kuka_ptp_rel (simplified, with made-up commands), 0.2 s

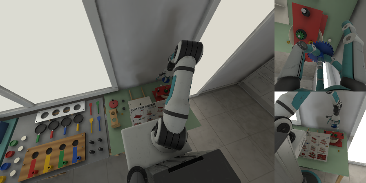R joints 31 50 87 0 43 11, 578 -311 1006, 0 0 -100, 74 -67 0, 13, tips 0 -14 132, 90 -29 145, 9 12 132, -9 12 132, -89 -29 145. Torso joints 860. Base. Camera 11 165 1794, 54 -16 -83, -28 -96 0

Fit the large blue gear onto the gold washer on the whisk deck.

PTP_REL {A1 2.44, A2 -0.77, A3 1.07, A4 -0.06, A5 0.13, A6 5.76}
GRIP(0.0)
